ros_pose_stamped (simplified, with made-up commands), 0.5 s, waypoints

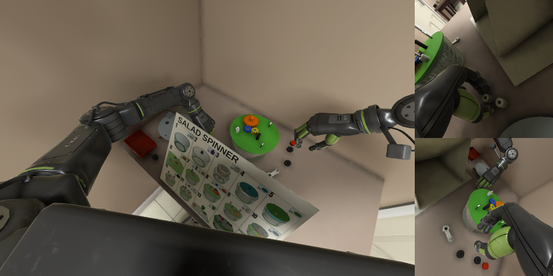R 385 -262 193, 0 1 -100, 36 93 0, 21, tips 15 29 125, 24 65 126, 7 65 125, -10 40 66, -21 40 59. L 481 88 17, 1 0 -100, 54 84 1, 27, tips 15 -26 125, 23 -67 125, 6 -68 125, -10 -40 66, -21 -39 60. Base. Head 9 56. Camera 93 9 604, 55 8 -83, 15 -99 0
right_pose: {position: {x: 0.3850, y: -0.2619, z: 0.1930}, orientation: {x: -0.184, y: -0.983, z: -0.002, w: 0.002}}
right_gripper: {position: 0.0213}
right_thumb: {thumb_x: 0.0148, thumb_y: 0.0288, thumb_z: 0.1246}
right_index: {index_x: 0.0241, index_y: 0.0653, index_z: 0.1257}
right_middle: {middle_x: 0.0068, middle_y: 0.0650, middle_z: 0.1251}
right_ring: {ring_x: -0.0097, ring_y: 0.0404, ring_z: 0.0661}
right_little: {little_x: -0.0211, little_y: 0.0395, little_z: 0.0592}
left_pose: {position: {x: 0.4812, y: 0.0876, z: 0.0174}, orientation: {x: 0.283, y: 0.959, z: 0.002, w: 0.003}}
left_gripper: {position: 0.0266}
left_thumb: {thumb_x: 0.0152, thumb_y: -0.0259, thumb_z: 0.1246}
left_index: {index_x: 0.0235, index_y: -0.0674, index_z: 0.1253}
left_middle: {middle_x: 0.0062, middle_y: -0.0677, middle_z: 0.1253}
left_ring: {ring_x: -0.0097, ring_y: -0.0401, ring_z: 0.0663}
left_little: {little_x: -0.0215, little_y: -0.0390, little_z: 0.0595}
base: {forward: 0.0000, left: 0.0000, turn_left: 0.000}
head: {pan: 0.150, tilt: 0.978}

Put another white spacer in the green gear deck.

right_pose: {position: {x: 0.3852, y: -0.2619, z: 0.1930}, orientation: {x: -0.184, y: -0.983, z: -0.003, w: 0.002}}
right_gripper: {position: 0.0215}
right_thumb: {thumb_x: 0.0148, thumb_y: 0.0281, thumb_z: 0.1246}
right_index: {index_x: 0.0242, index_y: 0.0650, index_z: 0.1258}
right_middle: {middle_x: 0.0068, middle_y: 0.0648, middle_z: 0.1253}
right_ring: {ring_x: -0.0098, ring_y: 0.0402, ring_z: 0.0658}
right_little: {little_x: -0.0208, little_y: 0.0395, little_z: 0.0592}
left_pose: {position: {x: 0.4812, y: 0.0877, z: 0.0175}, orientation: {x: 0.284, y: 0.959, z: 0.002, w: 0.003}}
left_gripper: {position: 0.0077}
left_thumb: {thumb_x: 0.0153, thumb_y: -0.0365, thumb_z: 0.1246}
left_index: {index_x: 0.0235, index_y: -0.0582, index_z: 0.1254}
left_middle: {middle_x: 0.0062, middle_y: -0.0583, middle_z: 0.1253}
left_ring: {ring_x: -0.0097, ring_y: -0.0407, ring_z: 0.0657}
left_little: {little_x: -0.0212, little_y: -0.0387, little_z: 0.0599}
base: {forward: 0.0000, left: 0.0001, turn_left: 0.000}
